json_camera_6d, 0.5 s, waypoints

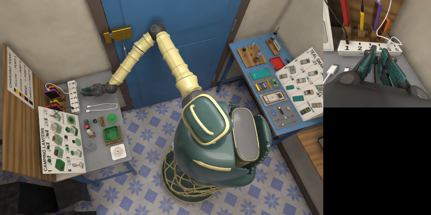R -554 -109 1613, -91 12 39, 6 -91 42, 15. Base. Camera 2322, -1 -41 -91
{"arm": {"position": [-0.554, -0.109, 1.613], "rotation": [-0.403, -0.404, -0.821, 0.063, -0.907, 0.416], "gripper": 0.015}, "base": [0.000, 0.000, 0.000]}

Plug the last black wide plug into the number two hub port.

{"arm": {"position": [-0.573, -0.112, 1.562], "rotation": [-0.570, -0.711, -0.411, 0.498, -0.697, 0.516], "gripper": 0.000}, "base": [0.000, 0.000, -0.001]}
